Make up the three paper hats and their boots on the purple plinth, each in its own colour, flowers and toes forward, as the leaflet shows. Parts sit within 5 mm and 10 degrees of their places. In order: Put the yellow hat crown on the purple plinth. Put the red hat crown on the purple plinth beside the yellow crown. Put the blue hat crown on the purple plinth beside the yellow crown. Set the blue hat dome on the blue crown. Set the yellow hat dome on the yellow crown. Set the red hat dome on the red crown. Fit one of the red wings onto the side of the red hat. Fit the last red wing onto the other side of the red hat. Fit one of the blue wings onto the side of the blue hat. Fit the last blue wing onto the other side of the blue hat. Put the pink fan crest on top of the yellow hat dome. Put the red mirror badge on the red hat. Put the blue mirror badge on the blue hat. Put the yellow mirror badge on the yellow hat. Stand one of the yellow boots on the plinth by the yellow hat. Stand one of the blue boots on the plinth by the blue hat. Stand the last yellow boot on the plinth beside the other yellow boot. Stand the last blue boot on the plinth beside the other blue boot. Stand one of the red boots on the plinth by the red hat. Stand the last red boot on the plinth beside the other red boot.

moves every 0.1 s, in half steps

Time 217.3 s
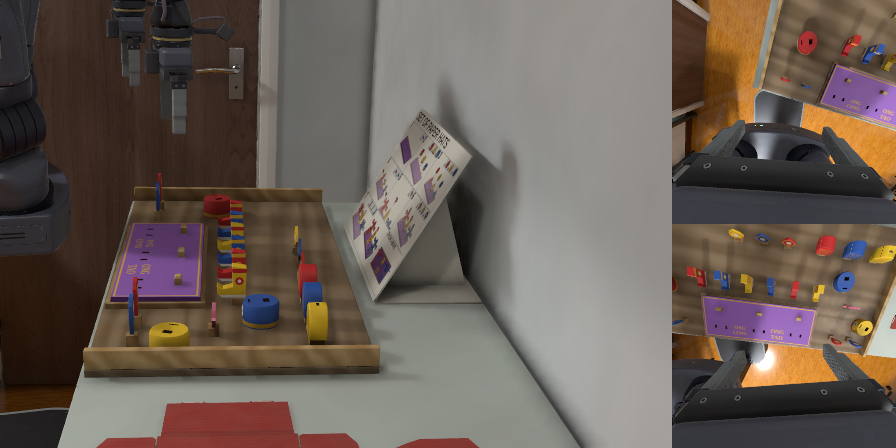C518 R436586648500600500532500405110e360518663 L397585750500600500532500405110e335515796

R498498501 L498498501
B499497499
B498488495
B495477491
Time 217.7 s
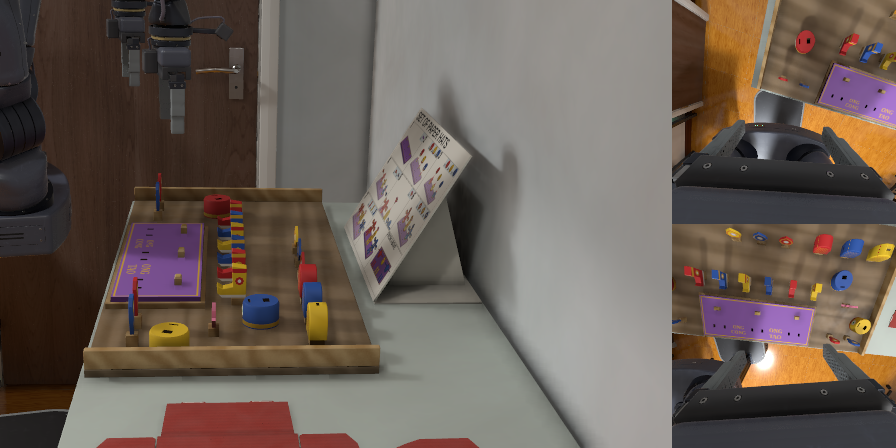C518 R436586645500600500532500405110e360518661 L398585747500600500531500405110e336515794

B493465486
B491455482
B489445478
B487439475
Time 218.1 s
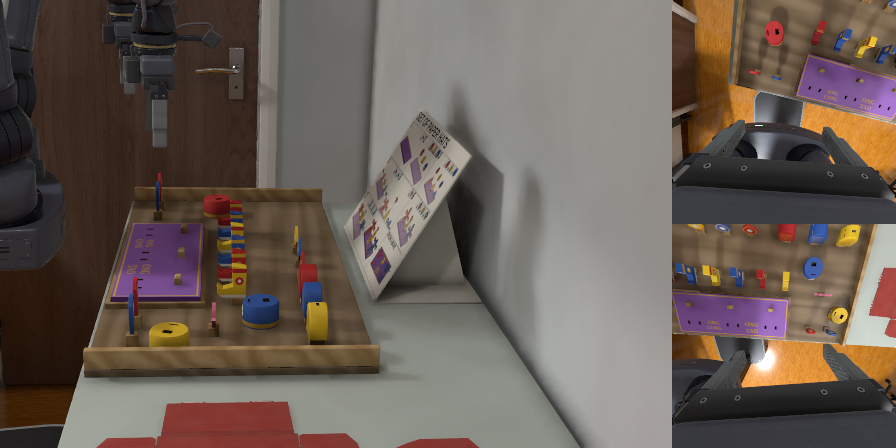C518 R433586618500600500526500404110e358518642 L401585723500600500526500404110e341515776

B485435473
B485432472
B485433473
B486435474
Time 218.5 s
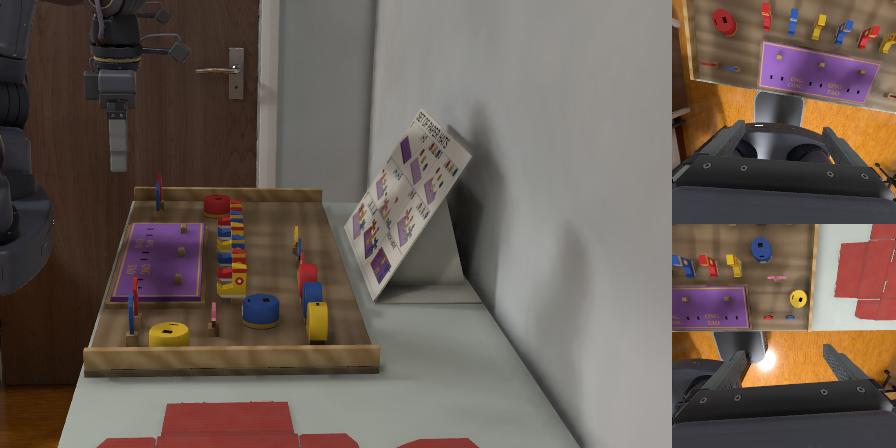C518 R427586581500600500519500402110e354518611 L403585688500600500519500402110e347515746

B487441476
B489447478
B491456482
B493466486
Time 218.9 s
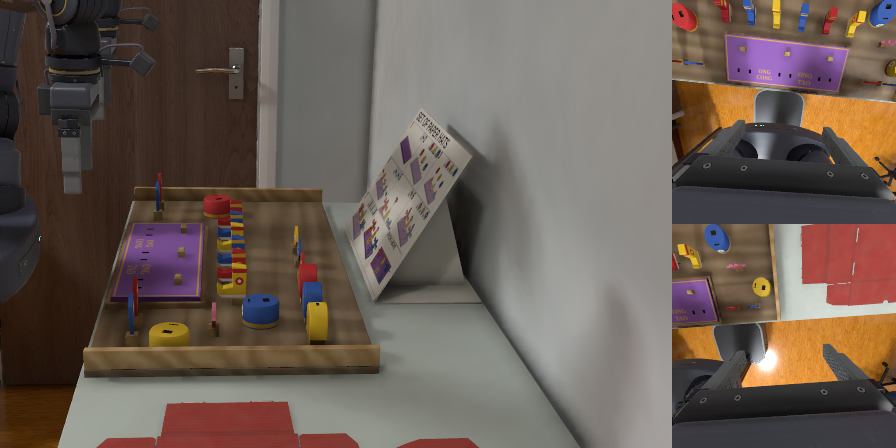C518 R420586554500600500513500401110e349518587 L402585662500600500513500401110e350515722

B495478491
B498489496
hold
L499500504
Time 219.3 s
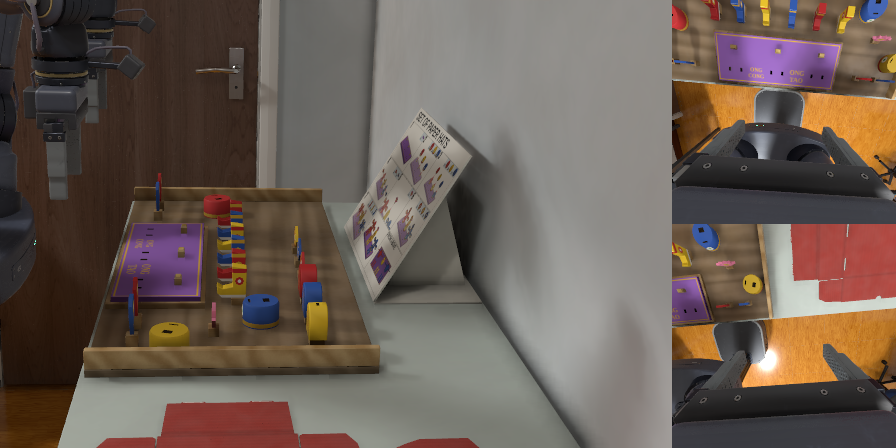C518 R419586550500600500512500401110e347517581 L402585658500600500512500401110e351515716

hold
hold
hold
hold
hold
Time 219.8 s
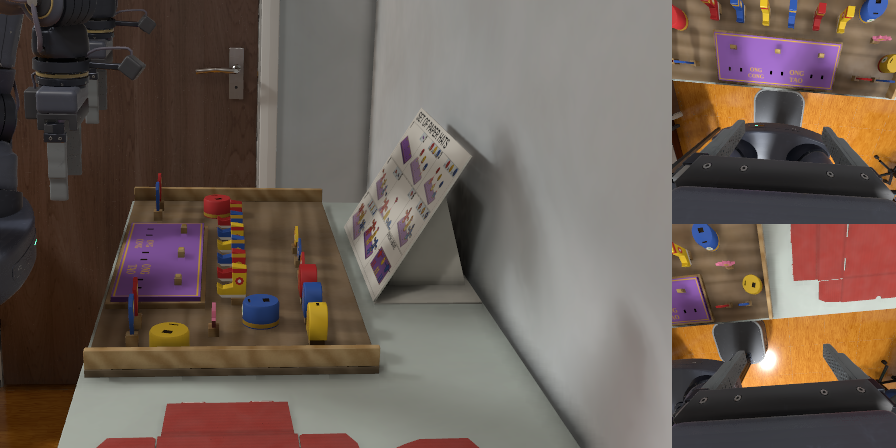C518 R419586549500600500512500401110e347518581 L402585658500600500512500401110e351515716

R509518513500504500464 L506510523500500500464
R520540523500512500500 L518522545500498500500
R533564535500532500500 L532538574500494500500
R540576541500550500500 L539548593500490500500
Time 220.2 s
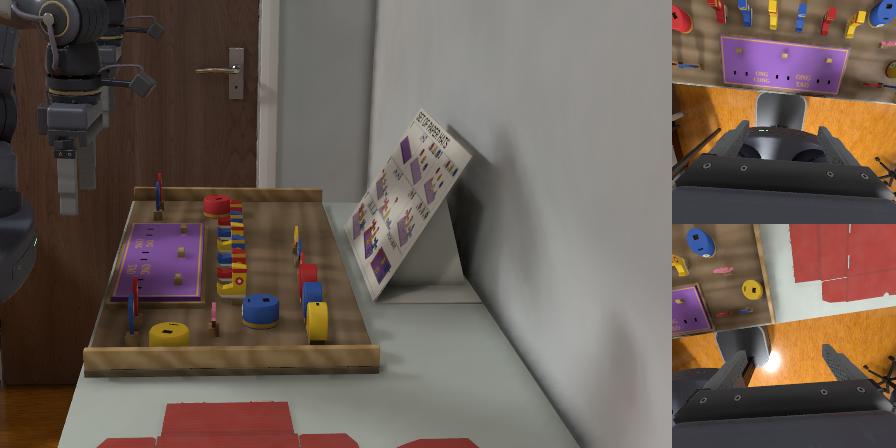C518 R423594553500600500501500400101e350519578 L406590666500600500513500401090e350516719

R544584547500562500500 L542554604500484500500
R544584547498566499500 L543556607500482500500
R545584545499568498500 L544554605501480498500
R543582544501568498500 L544554605501480498500
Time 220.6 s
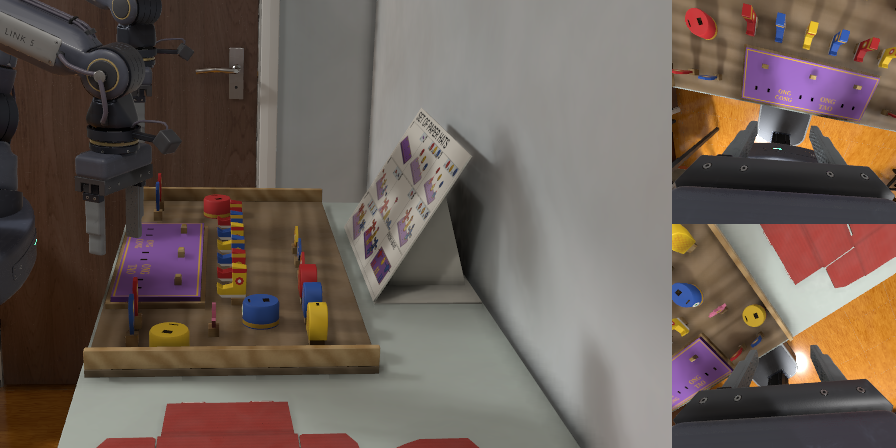C518 R432612563500600500457499410074e360523570 L415601687500600500525500403074e351517724

R541582544501568498500 L544554605501480498500
R543582544500568500500 L545556607500480500500
R540578539501560498500 L544554605500480500500
R535574536501552498500 L544554605501480498500
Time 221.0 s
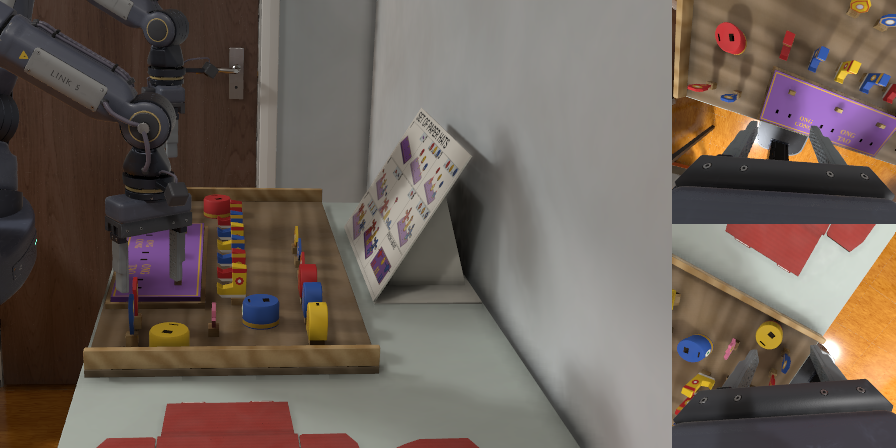C518 R441629571499600500421500439074e375530566 L424613709499600499539500408074e357519726

R525564528499536498500e553532489 L544554603501480498500
R519554520498522499500e545530490 L544554603501480498500
R509542511 L544554603500480500500
R503530505 L544556603502480499500
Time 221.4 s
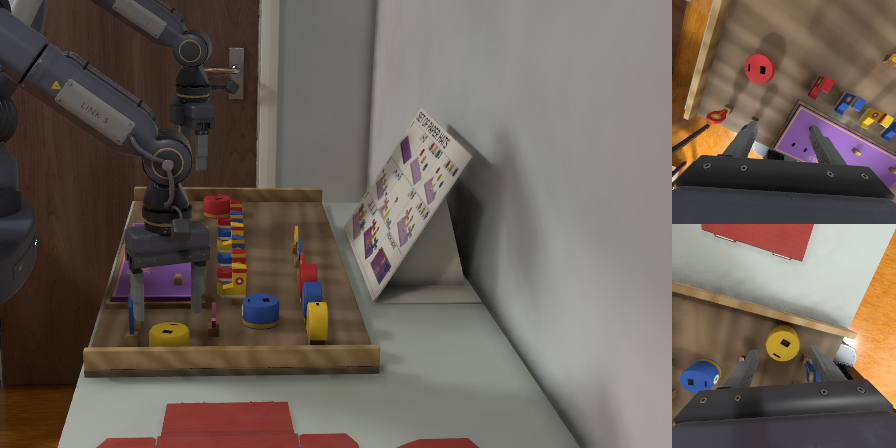C518 R446641576500600500411499455074e384536564 L434625731500600499552500415074e368524729

R498512501 L539556593501484498500
L534558581501488498500
L524554559
L516550538
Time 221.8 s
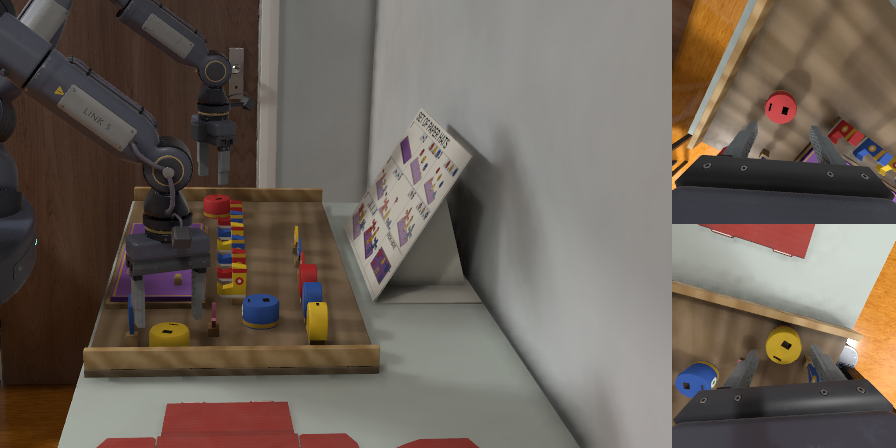C518 R446643576500600500411500455074e385536564 L441637748500600500559500420074e379531734

L507538519501498498500
L503528505
L498514499
hold
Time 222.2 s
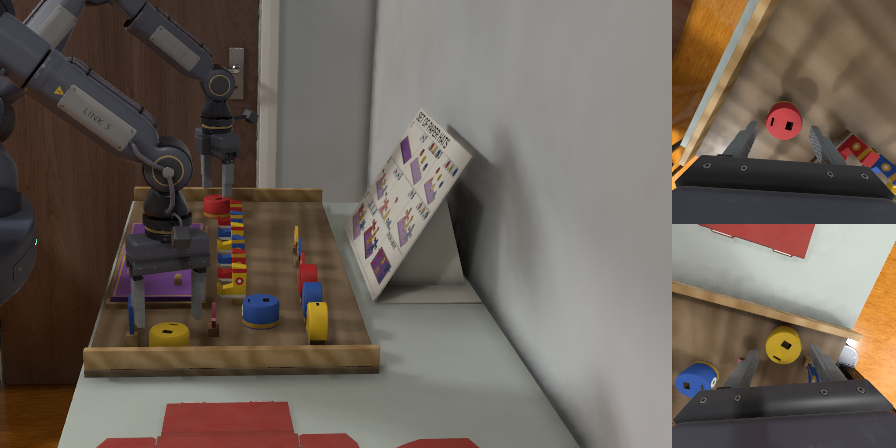C518 R446643576500600500411500455074e385536564 L442643750500600500560500420074e383535735

hold
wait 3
R496498499 L498496499
hold
hold
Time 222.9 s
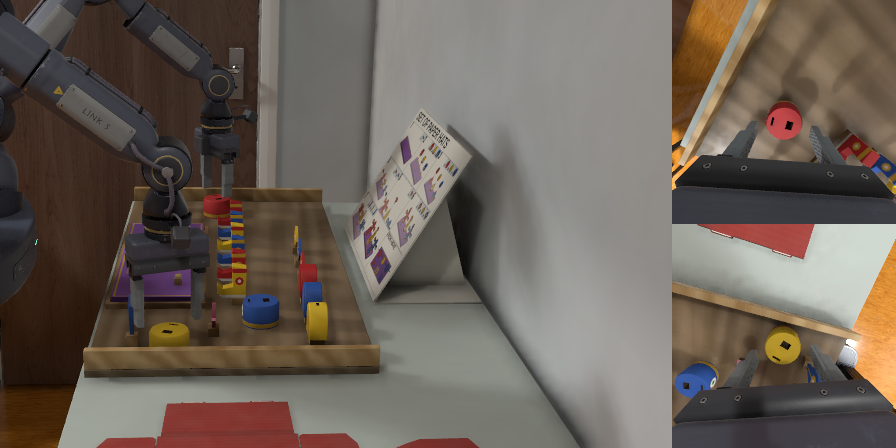C518 R446643576500600500411500455074e385536564 L442643750500600500560500420074e383535735

hold
R500520500
R500542500502502499500
R499548502
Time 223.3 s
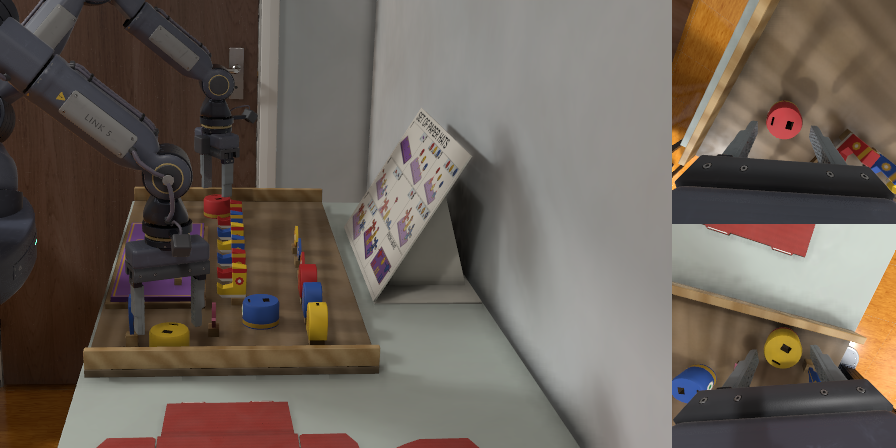C518 R446647576500600500411500455074e387538564 L442643750500600500560500420074e383535735

R498534501
R498516501
R498504499
hold
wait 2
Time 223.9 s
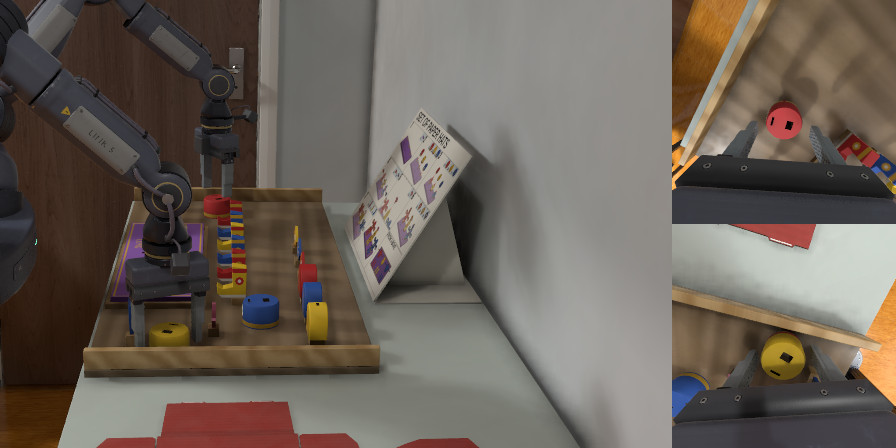C518 R446652576500600501410501455074e389540563 L442643750500600500560500420074e383535735

R498498499500500500478
hold
hold
hold
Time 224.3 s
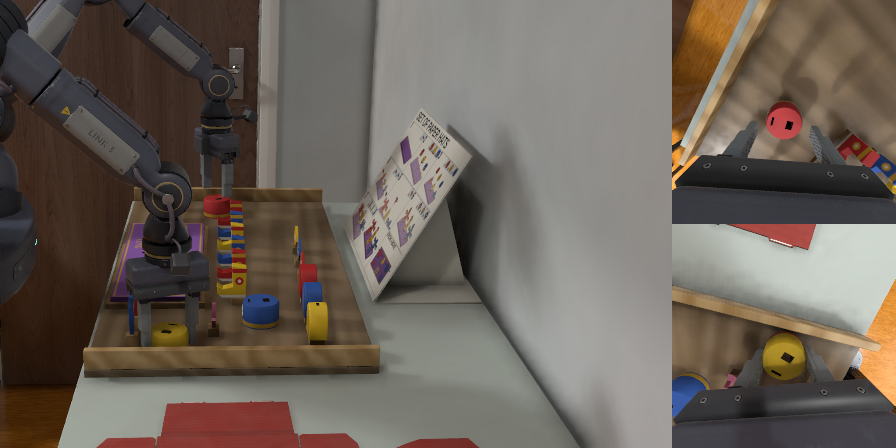C518 R446652576500600501410501455055e389540563 L442643750500600500560500420074e383535735

hold
hold
R499484502
R499458502
R498426499
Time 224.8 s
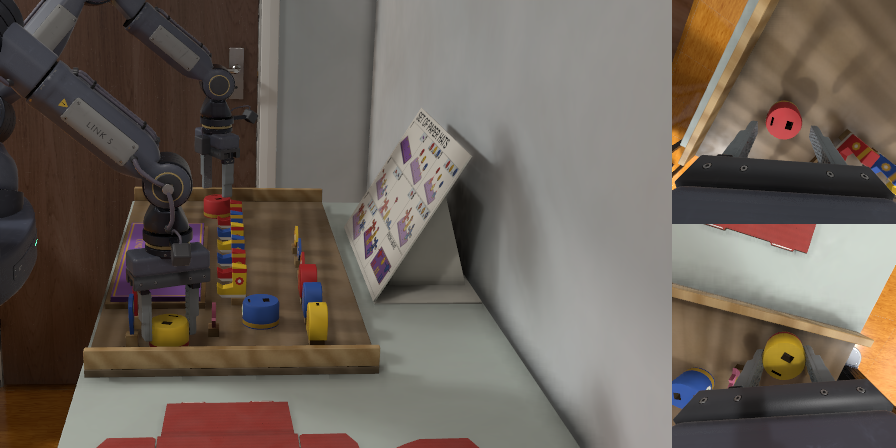C518 R446647576500600501410501455055e387539563 L442643750500600500560500420074e383535735

R496402499
R494406519500496500500
R493428552500488500500
R491456585500470500500
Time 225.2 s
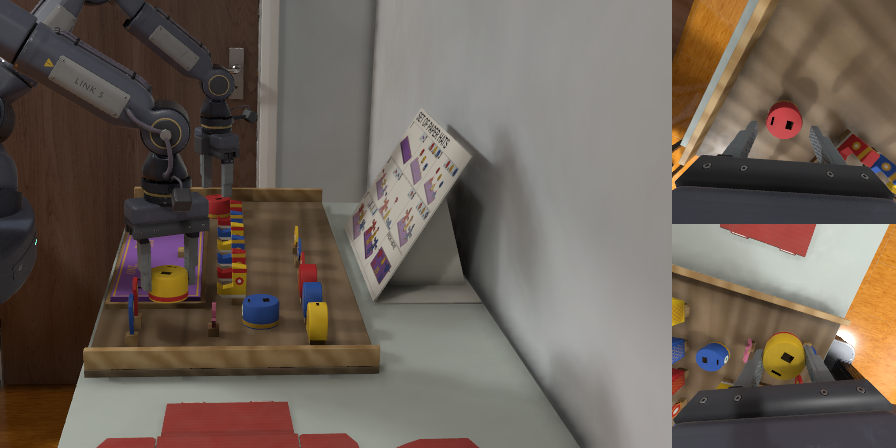C518 R445630582501600501413501450055e379531568 L442643750500600500560500420074e383535735

R486478609499450502500e510496516
R483492618499436502500e522504511
R484498616500430500500
R488498611500428500500
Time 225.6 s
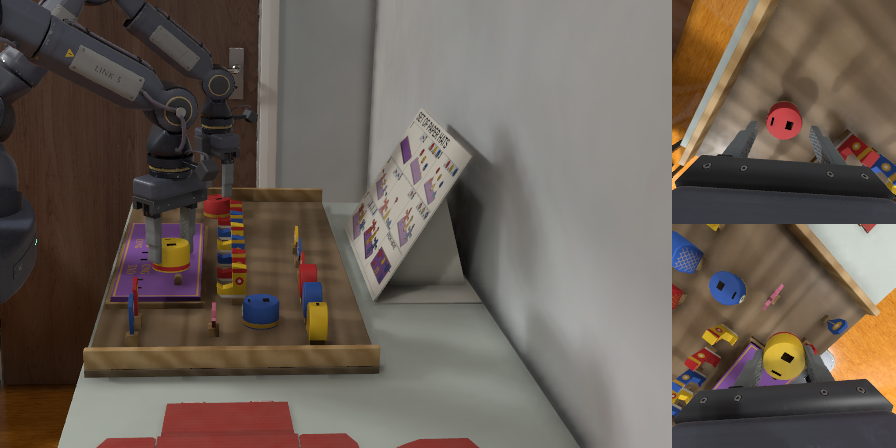C518 R442628606500600500444500417055e382531571 L442643750500600500560500420074e383534735

R488500609500428500500
R486500615500426500500
R487500613500428500500
R486498615502426501500e559528532
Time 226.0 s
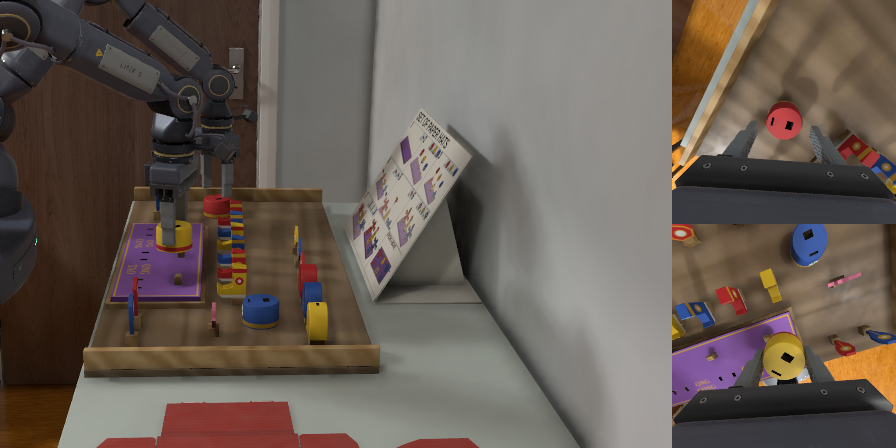C518 R440628629500600499494499400055e391533577 L442643750500600500560500420074e383534735

R488498611502428501500e560532537
R489502614502428501500e563534546
R489506614500428500500e562536556
R489516607500432500500
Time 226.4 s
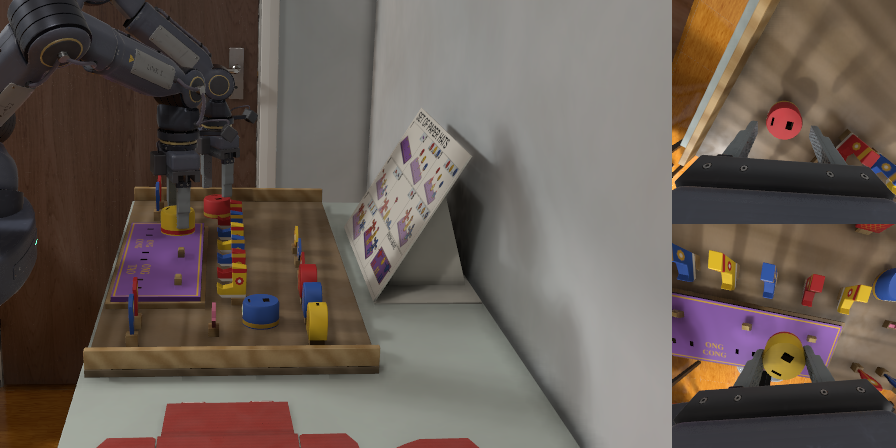C518 R437629653499600500545500411055e404540586 L442643750501600500560500420074e383534735

R488528603502440501500
R489540586502454499500
R492550560501472498500
R495550532500488500500
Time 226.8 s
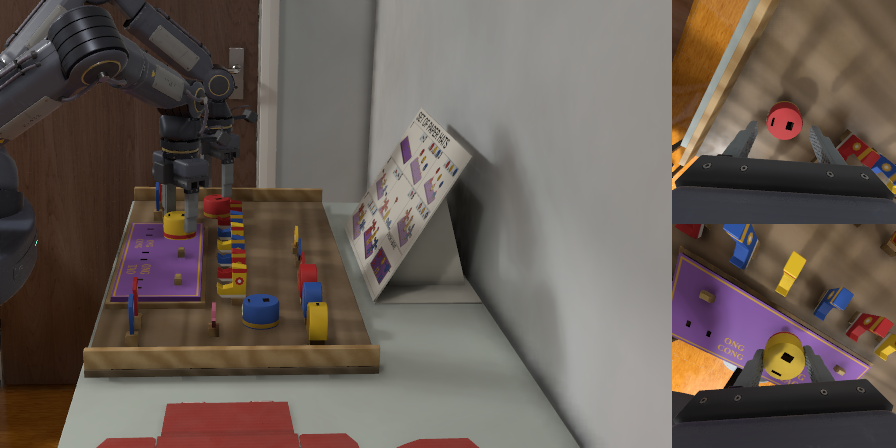C518 R435638669499600499569500427055e414548600 L442643750501600500560500420074e383535735

R497540511502496501500
R498524499
R499510496
Re506508500
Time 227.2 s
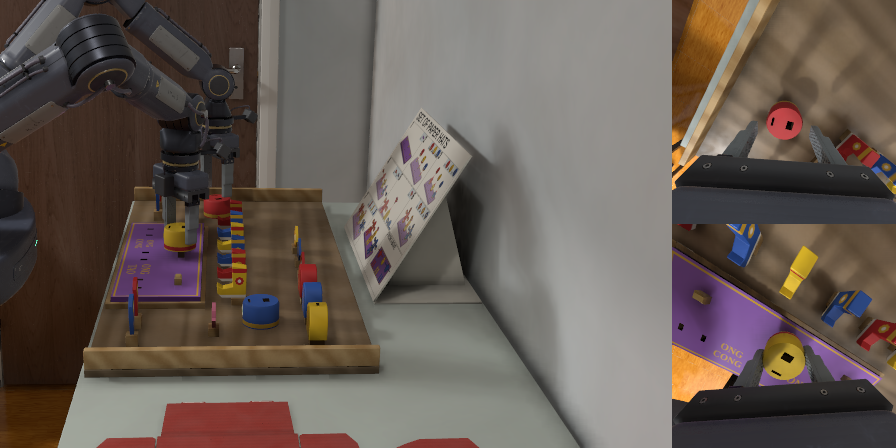C518 R435643670499600500569501428055e416551602 L442643750500600500560500420074e382535735

hold
R498498499
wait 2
R498498499498500499500
R500500500
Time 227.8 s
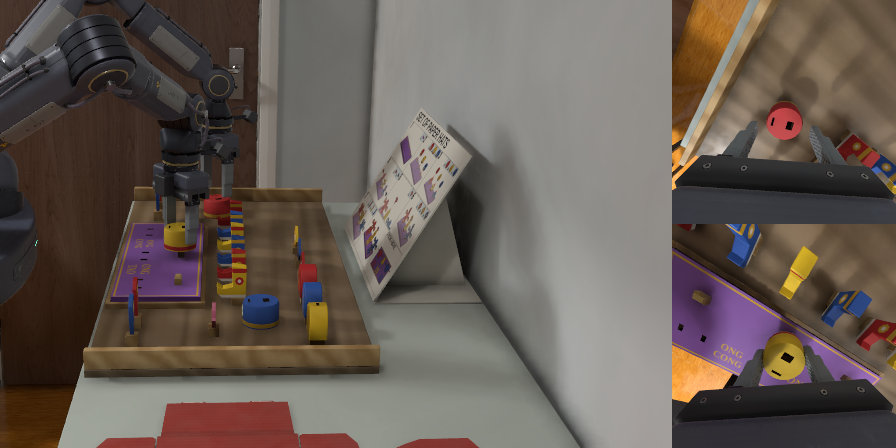C518 R435643670499600499569500428055e416551602 L442643750500600500560500420074e383535735

R500502500
R501506498
R498508499
R498508499
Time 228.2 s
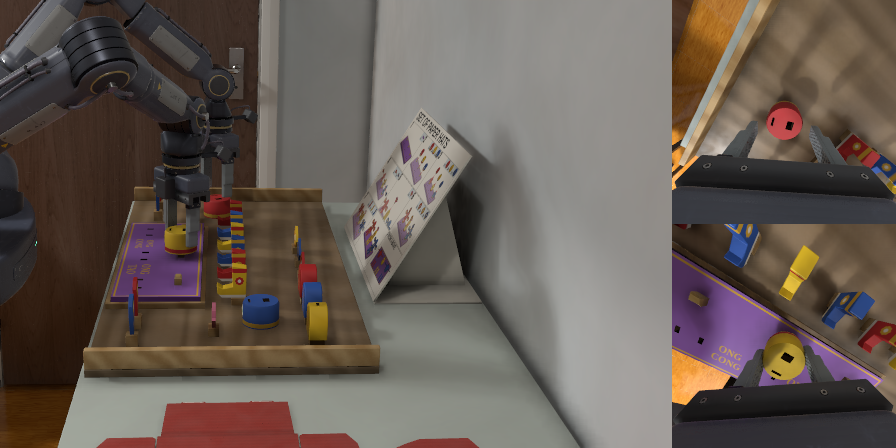C518 R436644670499600499569500428055e416552602 L442643750500600500560500420074e383535735

R498508499
R498510499
R498510499
R499508498
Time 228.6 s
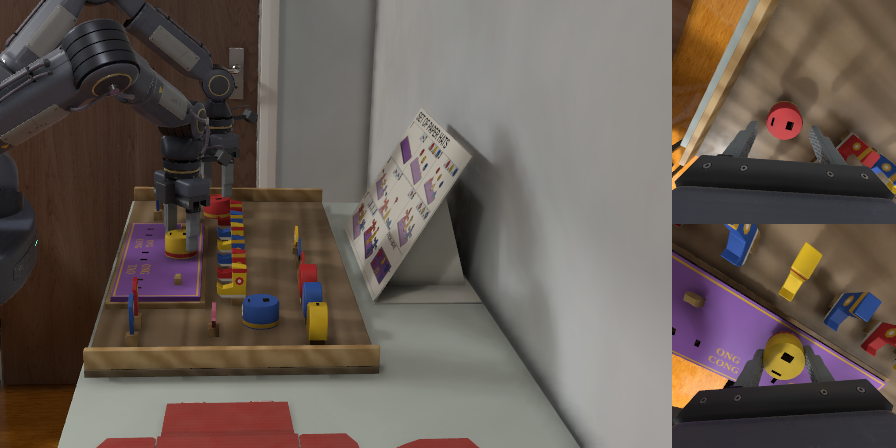C518 R436647670499600499569500428055e417553603 L442643750500600500560500420074e383535735

R497506497
hold
hold
R498500499
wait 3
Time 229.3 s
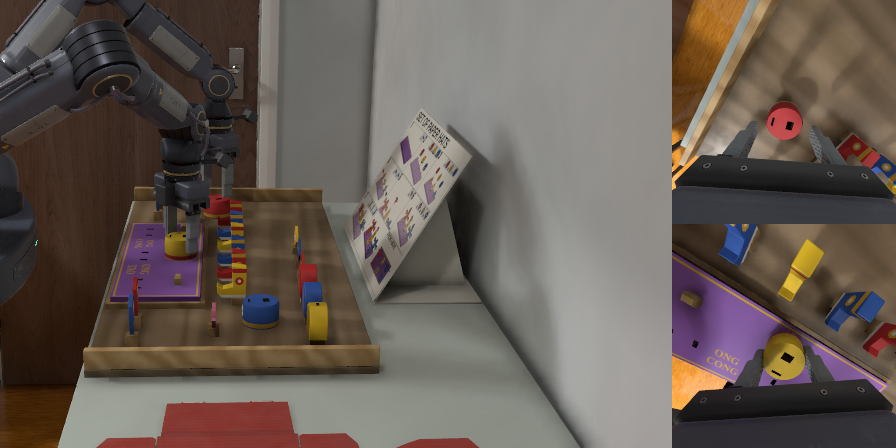C518 R436647670499600499569500428055e417553603 L442643750500600500560500420074e383535735

L501522498
L501542498501502502500
L501546498
L500532500500500500500
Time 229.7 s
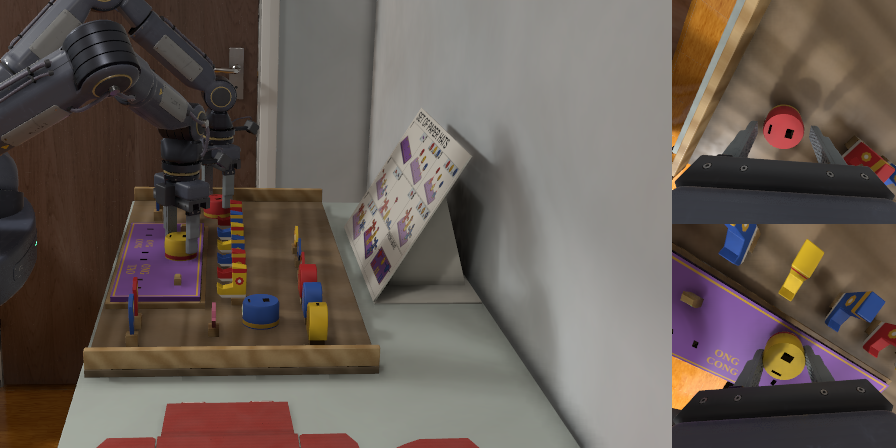C518 R436647670499600499569500428055e417553603 L442650750499600500559501420074e386538735

L498518499
hold
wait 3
R499498498500500500519 L498498499500500500477
hold
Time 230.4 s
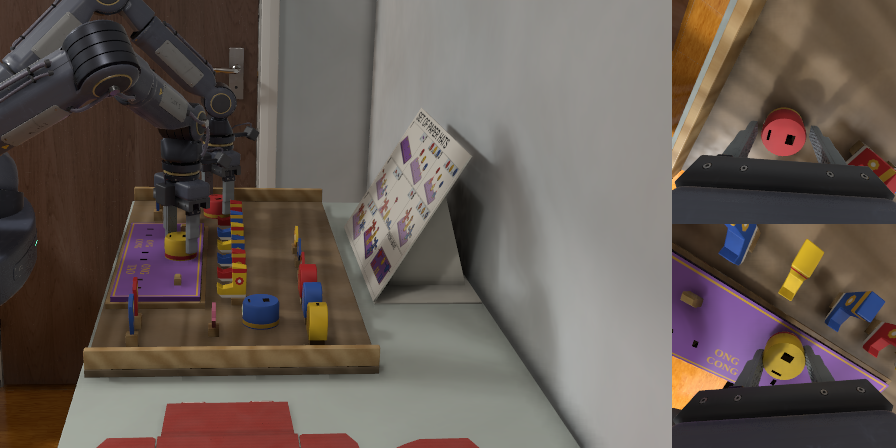C518 R436647670499600499569500428055e417553603 L442652750499600500560500420074e388539736

hold
hold
hold
hold
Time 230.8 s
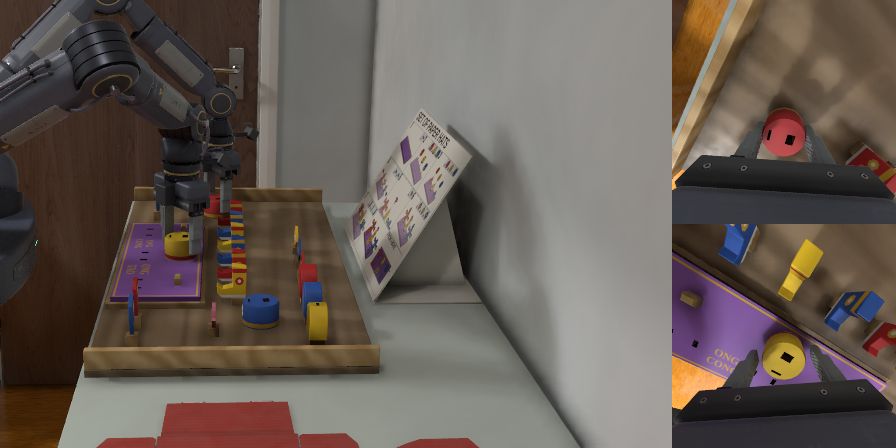C518 R436647670499600499569500428074e417553603 L442652750499600500560500420055e388539736

hold
hold
R498486499 L497486495500498500500
R498464499e494490492 L495464488500494500500
R507446485501504498500e487482480 L492450472501480498500
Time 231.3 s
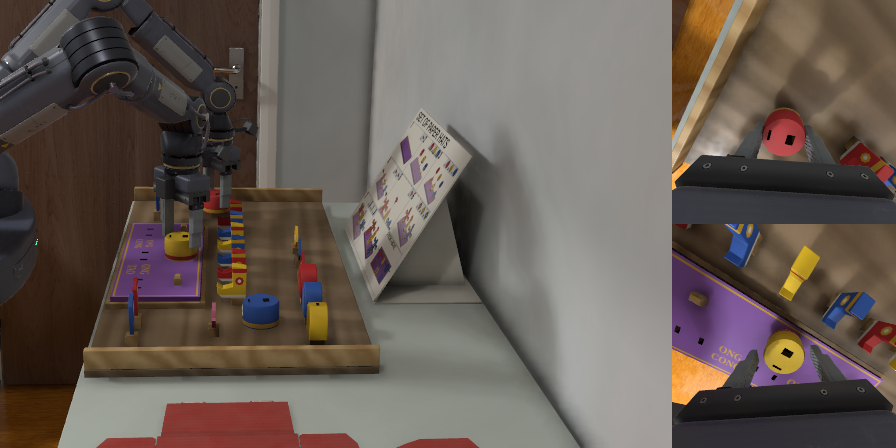C518 R436643670499600499569500428074e417552602 L442648749500600500562500422054e386537735

R525442459501512498500 L486452448501460498500
R542456431500528500500 L481462430500444500500
R557472408500546500500 L479472423499436502500
R563488396500558500500 L479482423499432502500
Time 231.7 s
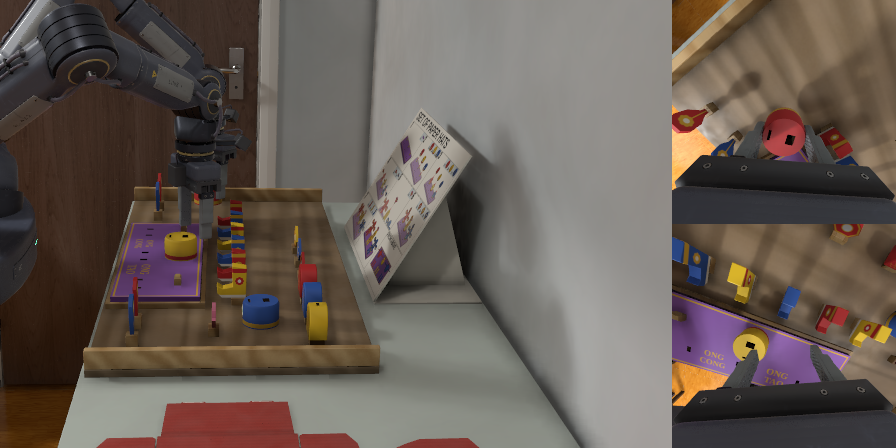C518 R446635655500600500550500413074e412547593 L439641735500600500588500453054e381530726

R565496394500562500500e484498449 L479488423500434500500
R565500396500564500500e487504454 L479490423500434500500
R568500391499566498500e489506459 L477492422498434499500
R568498393499566498500 L477494424498436501500
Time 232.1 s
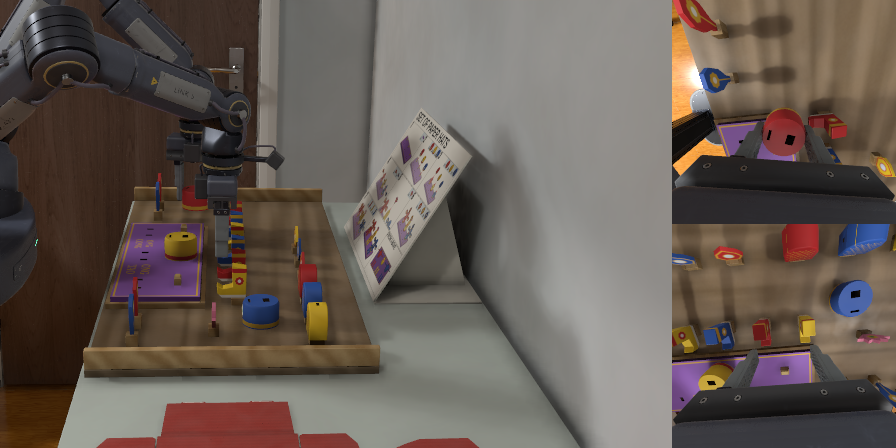C518 R460635633500600500505500400074e409547583 L435639719500600499600500498054e379527715

R565498394500564500500 L479496429499442502500
R561502401500558500500 L484502437500454500500
R557510408499550498500 L484508443500468500500
R547518428499536498500 L487514459500482500500
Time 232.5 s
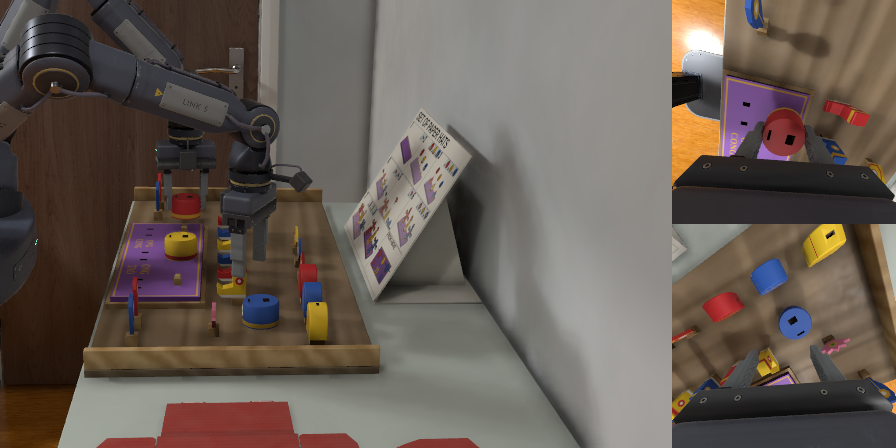C518 R473636613500600500466500406074e408549578 L432640706500600499596501527054e377525705

R534528448501522498500 L492520479
R520532468 L497516495
R506528487e513522491 L498508501
R499516498498500499500e507514496
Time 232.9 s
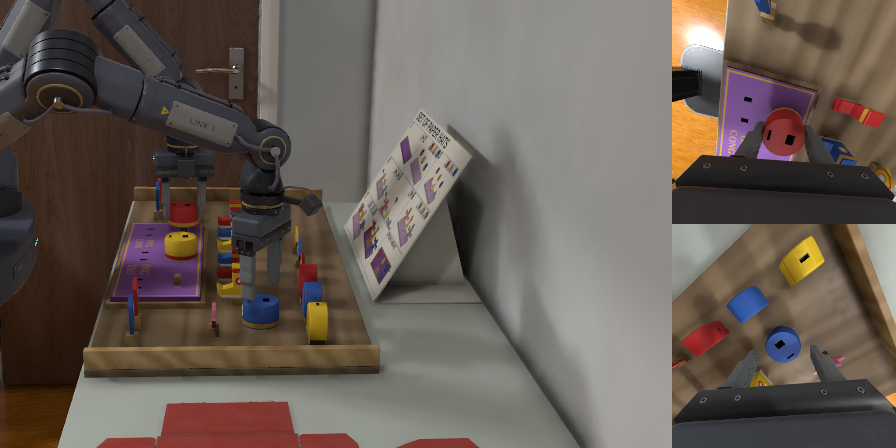C518 R477642608500600500461500408074e411554576 L431643704499600499596501529054e379526703

R498508501
hold
hold
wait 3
L499500502
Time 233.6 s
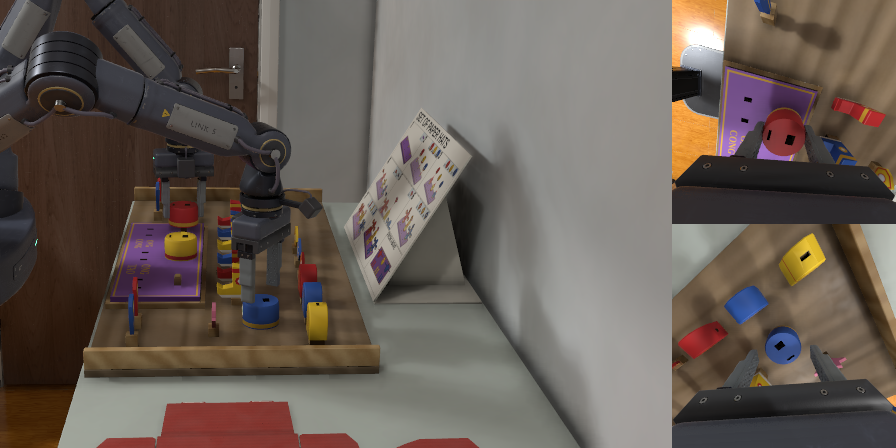C518 R477643608500600500461500408074e411554576 L431643704500600499596501529054e379526703

L499504502501498498500
L499506502
L498508501
L498508499
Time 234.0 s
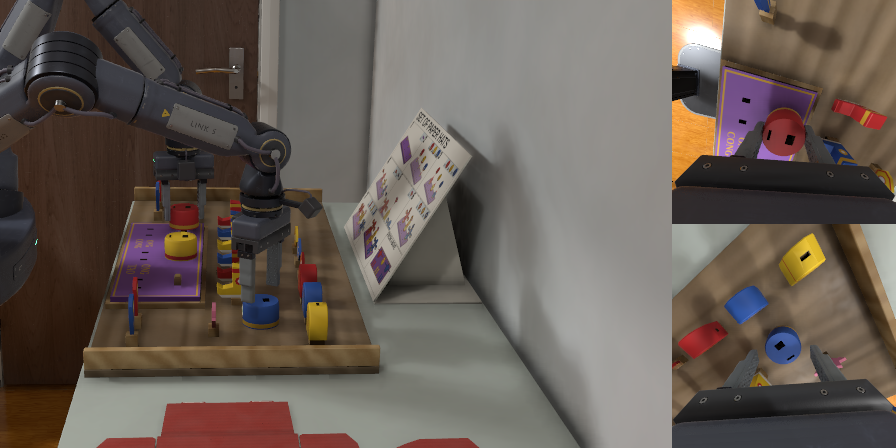C518 R477643608500600500461500408074e411554576 L432645705500600500596500529054e379527703

L498508499
L500508500
L498510501
L498510501
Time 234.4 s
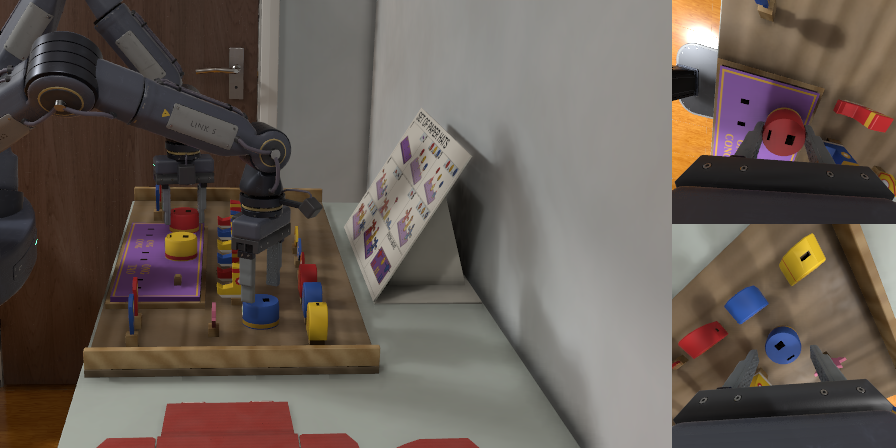C518 R477643608500600500461500408074e411554576 L432647705500600500596500529054e381528702

L498508501
L498504501
hold
hold
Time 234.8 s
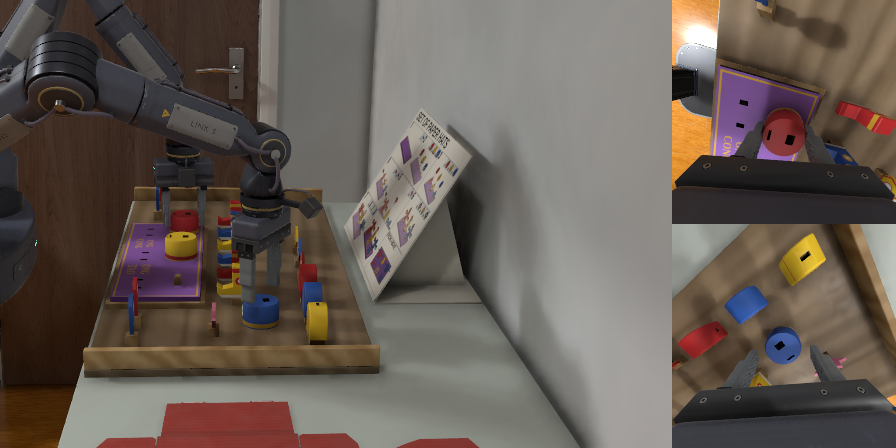C518 R477643608500600500461500408074e411554576 L432648705500600500596500529054e382528702

R498520501
R499542502
R499544502
R498532501
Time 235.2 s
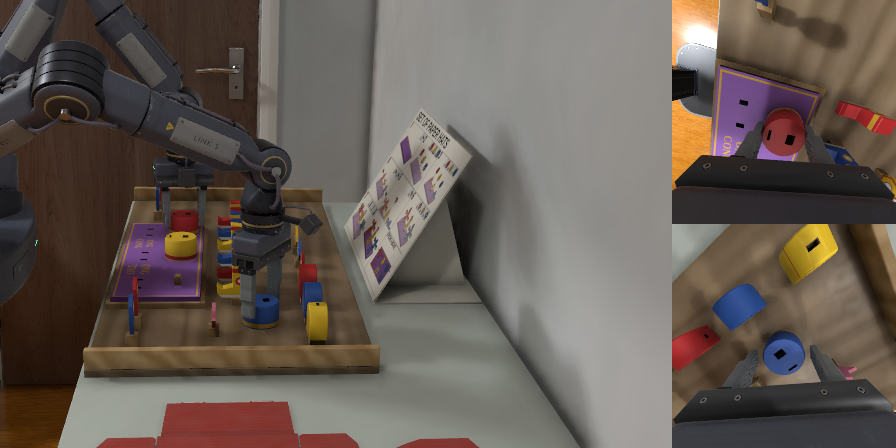C518 R477650608500600500460500408074e413557576 L432648705500600500596500529054e382528702

R498516501
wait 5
R498498501500500500478 L498500499500500500520
hold
hold
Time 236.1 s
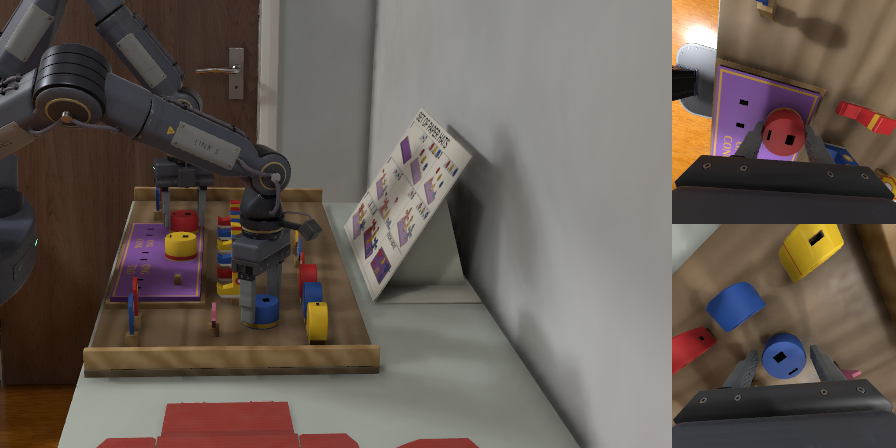C518 R477652608500600500461500408074e414558576 L432648704500600500596500529054e382528702

R498498499
hold
hold
R498494501 L498494501
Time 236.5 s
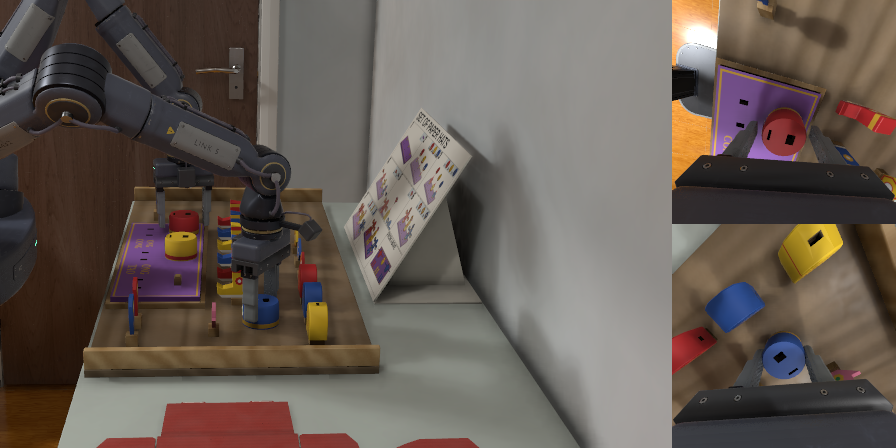C518 R477652608500600500461500408055e414558576 L432648704500600500596500529074e382528702

R497472503501500498497 L498470501
R492442506501500498497 L495444509
R476410516500502500497 L482426539500504500500
R458398529499504502500e461444503 L466426571500508500500
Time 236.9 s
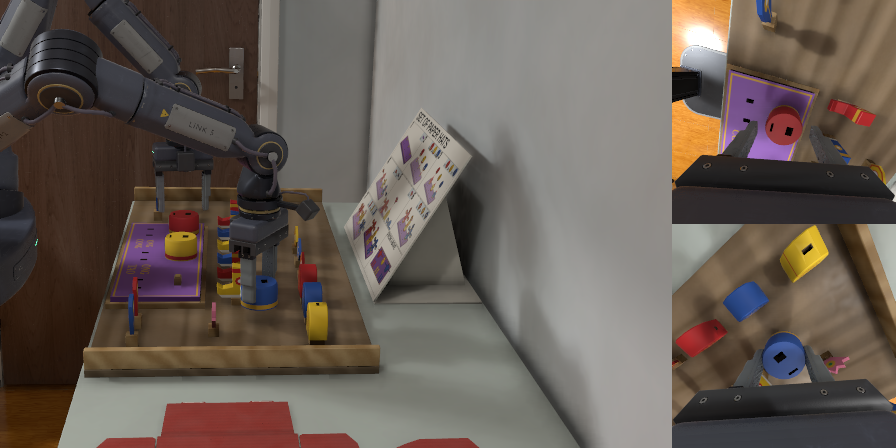C518 R475641609501600500460500408055e410552577 L430638707500600500596500528074e375524705

R433414551499504502500e455442505 L452436598500510500500
R411440567500506500500e452442508 L446446611500512500500
R395470577500506500500 L444454617500512500500
R393494579499506502500 L444454617502512501500
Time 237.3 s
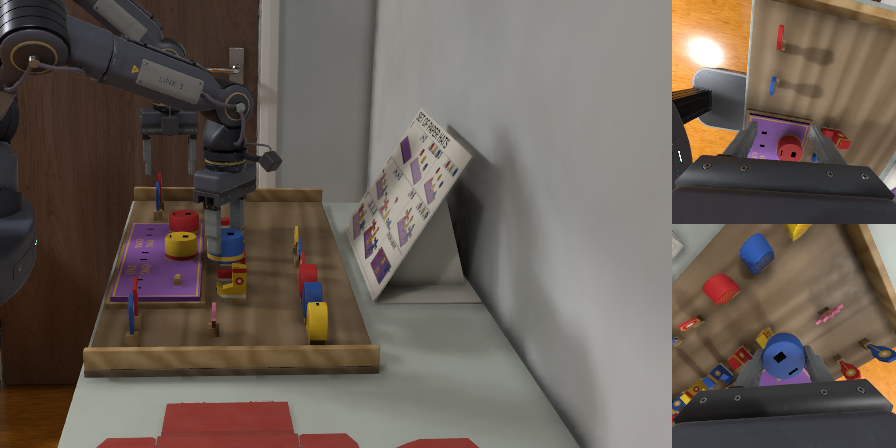C518 R459628621501600500457500410055e400540578 L420626729501600499598499521074e359518719

R399520572499504502500 L447458614501512502500
R415538562500504500500 L453462603501512502500
R441552543 L460468586502508501500
R466558523501502502500 L467472567502506501500
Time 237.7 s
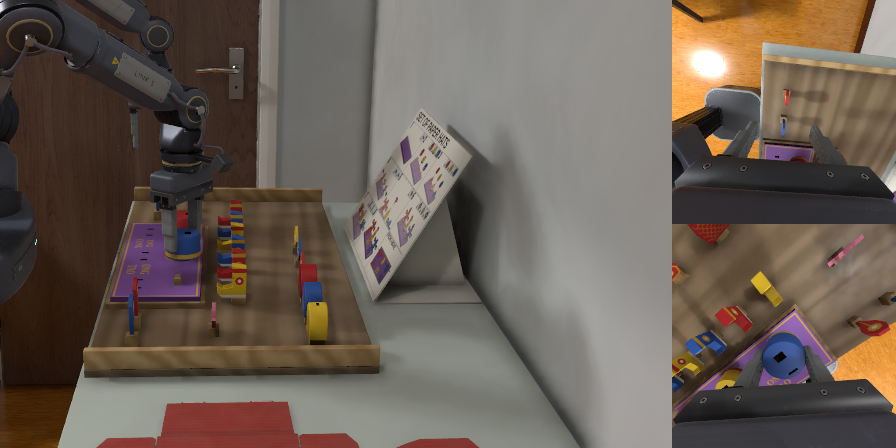C518 R441635634501600499454500411055e398536583 L410619750500600500599500513074e347517729

R484548510e526520504 L477480548
R493532502e519518499 L484488531
R498516499 L492494514
hold
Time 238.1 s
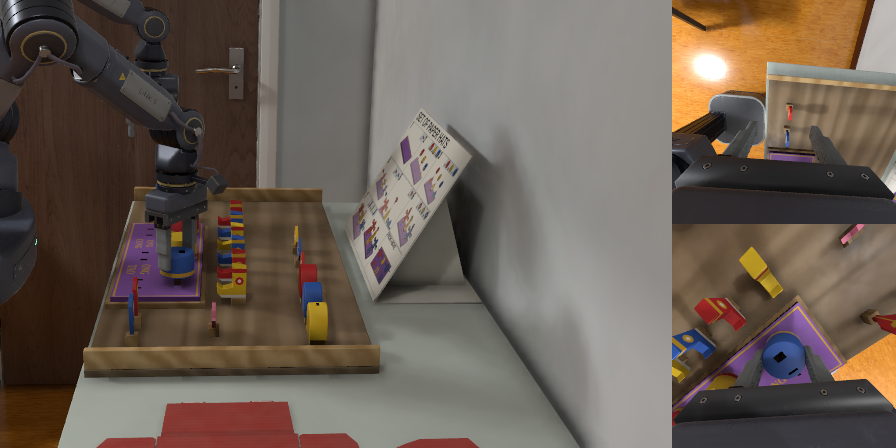C518 R439643635499600500454499411055e402539584 L407616757500600500599500512074e344517731

hold
hold
L498498499
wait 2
R498500499501500498500
R498502499
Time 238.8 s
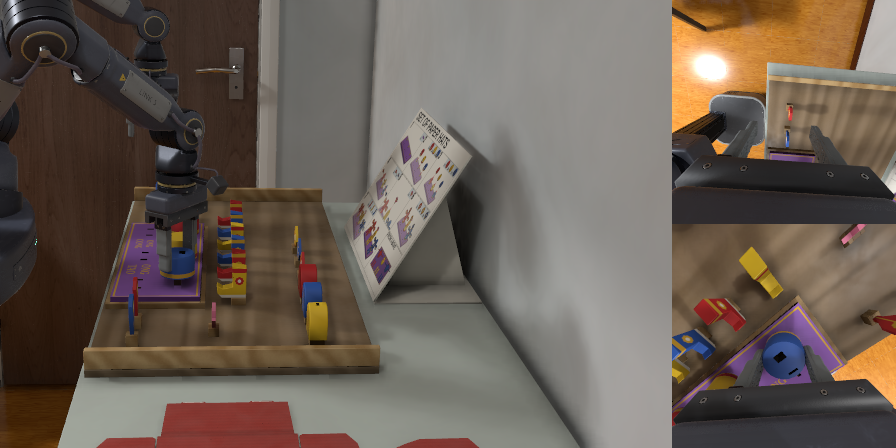C518 R440643635500600500454500411055e402539584 L407616757500600500599500512074e344517731

R500504500499500498500
R500506500
R498508499
R498508499
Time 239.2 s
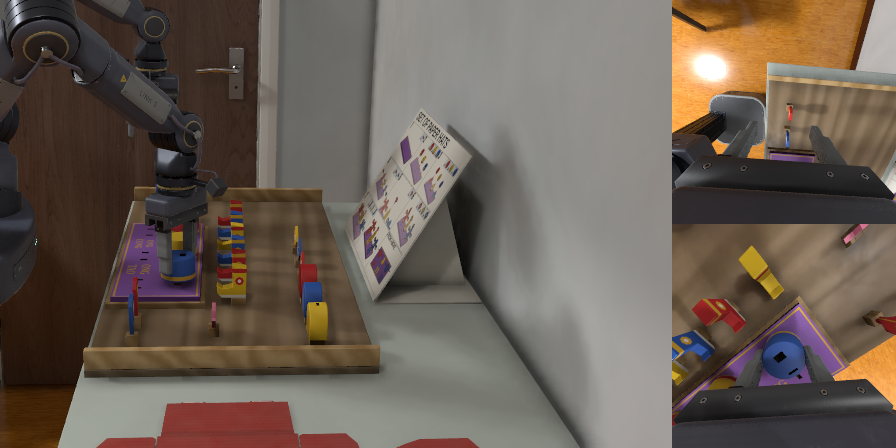C518 R440644635501600499454500411055e402539584 L407616757500600500599500512074e344517731

R498510499
R498510499
R498510499
R498508499
